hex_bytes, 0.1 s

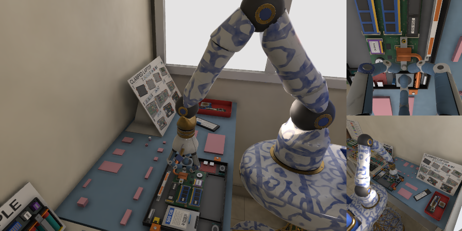R 41 571 612, -1 100 0, -70 0 71, 19, tips 0 -18 132, 15 8 133, -15 8 132. Base. Camera 1401, 0 50 87, 100 0 0

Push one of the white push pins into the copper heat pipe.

800800800800800800E1F80081F8007E47F37FF81A7F2800800800800
